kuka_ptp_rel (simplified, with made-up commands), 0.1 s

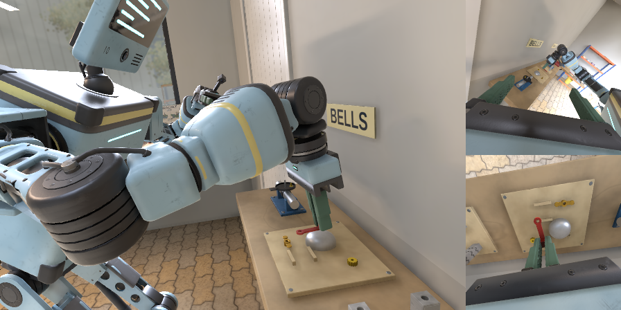R joints 111 35 -69 82 -104 97 -155, 622 -228 78, 14 4 -99, -30 95 0, 8. L joints 20 69 36 137 -60 47 -2, 402 256 268, 51 -84 -18, -76 -55 35, 110. Torso joints 375. Base. Camera 558 -683 315, -16 96 -23, 98 13 -13

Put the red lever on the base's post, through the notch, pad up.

R: PTP_REL {A1 0.16, A2 -0.99, A3 0.05, A4 0.71, A5 -0.75, A6 1.30, A7 9.65}
R: GRIP(5.5)
L: PTP_REL {A1 -0.03, A2 -0.09, A3 0.11, A4 0.03, A5 0.00, A6 0.09, A7 0.02}
